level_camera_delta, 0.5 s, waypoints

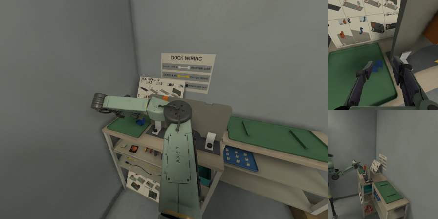R -168 384 593, 49 64 59, 77 -1 -64, 50. Base. Head 7 30. Camera 1366, 0 51 86, 100 0 0

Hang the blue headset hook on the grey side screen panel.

R493513514501502501500 B500500500
